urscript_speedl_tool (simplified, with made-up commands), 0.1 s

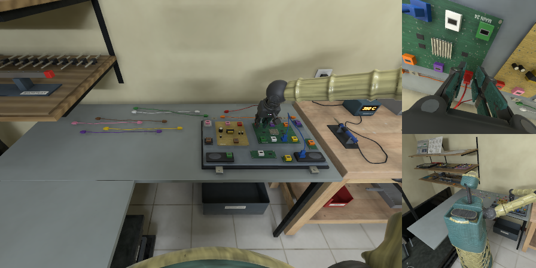R 297 549 685, 2 93 36, -100 1 1, 23. Base. Head -12 42. Camera 1487, 0 67 74, 100 0 0

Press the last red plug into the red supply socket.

speedl(in_tool([0.037, 0.000, -0.156, 0.01, 1.11, 0.01]), a=5)
rq_move(202)
set_base([0.000, 0.000, 0.00])
set_head([0.00, 0.00])
